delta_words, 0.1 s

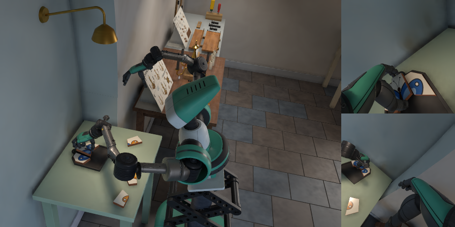R -102 964 1569, 1 100 0, -100 1 9, 96, tips 15 -12 123, 21 106 124, 4 106 125, -13 107 122, -28 104 102. L -343 1245 1331, -5 100 -1, 98 4 -18, 70, tips 15 -5 125, 24 -90 126, 6 -92 125, -10 -42 56, -22 -42 51. Base. Camera 1294, 6 59 81, 100 -10 0

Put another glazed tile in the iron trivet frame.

R right 0 L right 6 down 2 near 4 ccw 1 close 14t502467496i499517500m499518498r500501500l501501500 B500500500
